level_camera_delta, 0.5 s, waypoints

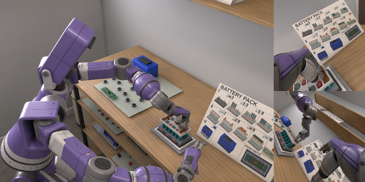R 222 954 862, 52 68 52, 15 -68 72, 96, tips 15 -12 123, 21 106 124, 4 106 125, -13 107 122. L 197 998 1103, 12 99 -11, -88 5 -47, 0, tips 15 -36 124, 16 -54 126, 6 -43 72, -10 -40 64. Base. Camera 1105, -2 57 82, 100 3 0

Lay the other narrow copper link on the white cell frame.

R500499500499499499500t500500500i500500500m500500500r500500500 L500500498513500510500t500498499i500502499m500500500r500500501 B500500500
